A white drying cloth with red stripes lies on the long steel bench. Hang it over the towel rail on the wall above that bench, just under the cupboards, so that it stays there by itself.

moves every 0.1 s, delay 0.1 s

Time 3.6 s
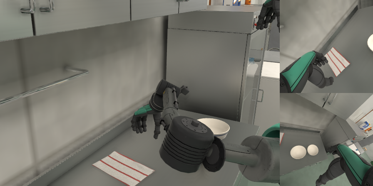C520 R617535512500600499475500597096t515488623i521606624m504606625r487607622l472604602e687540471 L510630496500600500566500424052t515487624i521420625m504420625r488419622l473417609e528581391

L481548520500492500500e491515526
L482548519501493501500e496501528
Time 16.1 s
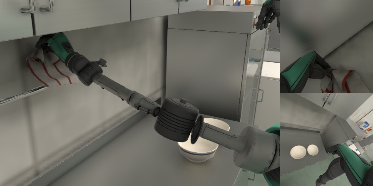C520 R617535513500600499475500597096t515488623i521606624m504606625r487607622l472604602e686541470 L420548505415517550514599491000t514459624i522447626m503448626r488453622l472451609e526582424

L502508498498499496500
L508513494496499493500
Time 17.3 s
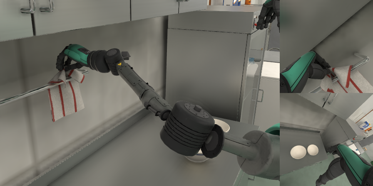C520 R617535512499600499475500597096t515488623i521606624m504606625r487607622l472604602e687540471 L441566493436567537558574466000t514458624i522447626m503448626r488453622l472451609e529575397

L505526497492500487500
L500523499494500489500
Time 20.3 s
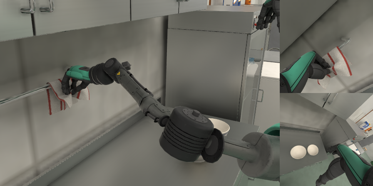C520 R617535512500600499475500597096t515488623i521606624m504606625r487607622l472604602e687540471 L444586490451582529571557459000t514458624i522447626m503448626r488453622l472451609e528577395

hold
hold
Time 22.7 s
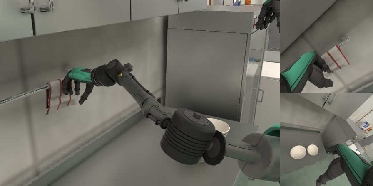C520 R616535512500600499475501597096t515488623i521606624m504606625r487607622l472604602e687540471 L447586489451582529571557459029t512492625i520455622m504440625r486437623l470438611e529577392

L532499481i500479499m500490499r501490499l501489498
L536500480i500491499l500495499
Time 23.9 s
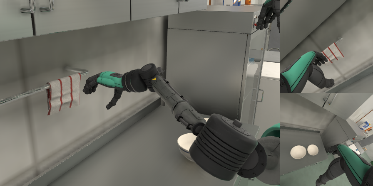C520 R617535512500600499475500597096t515488623i521606624m504606625r487607622l472604602e686541471 L470586475451582529571557459063t515492624i521415625m504414626r487414622l472412609e541572371

hold
hold
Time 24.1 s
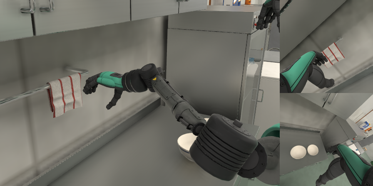C520 R617535512500600499475500597096t515488623i521606624m504606625r487607622l472604602e686541471 L470586475451582529571557459063t515492624i521415625m504414626r487414622l472412609e541572371

hold
hold
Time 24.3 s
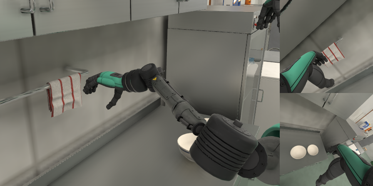C520 R617535512500600499475500597096t515488623i521606624m504606625r487607622l472604602e686541470 L470586475451582529571557459063t515492624i521415625m504414626r487414622l472412609e541572371

hold
hold
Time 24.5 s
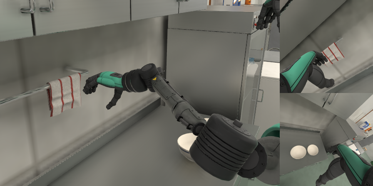C520 R617535512500600499475500597096t515488623i521606624m504606625r487607622l472604602e686541470 L470586475451582529571557459063t515492624i521415625m504414626r487414622l472412609e541572371

hold
hold
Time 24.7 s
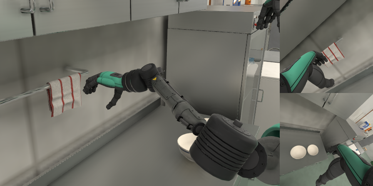C520 R617535512500600499475500597096t515488623i521606624m504606625r487607622l472604602e686541470 L470586475451582529571557459063t515492624i521415625m504414626r487414622l472412609e541572371

hold
hold
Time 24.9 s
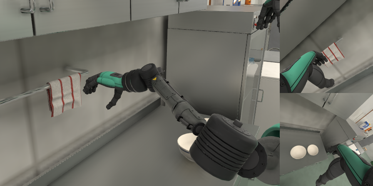C520 R617535512500600499475500597096t515488623i521606624m504606625r487607622l472604602e686541470 L470586475451582529571557459063t515492624i521415625m504414626r487414622l472412609e541572371

hold
hold
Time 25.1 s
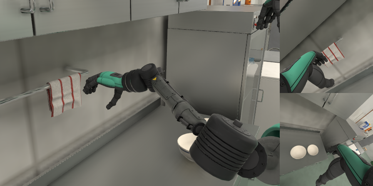C520 R617535512500600499475500597096t515488623i521606624m504606625r487607622l472604602e686541470 L470586475451582529571557459063t515492624i521415625m504414626r487414622l472412609e541572371

hold
hold
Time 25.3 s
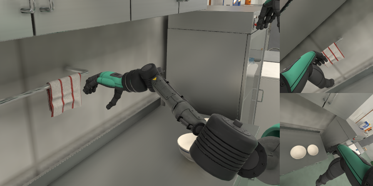C520 R617535512500600499475500597096t515488623i521606624m504606625r487607622l472604602e686541470 L470586475451582529571557459063t515492624i521415625m504414626r487414622l472412609e541572371

done
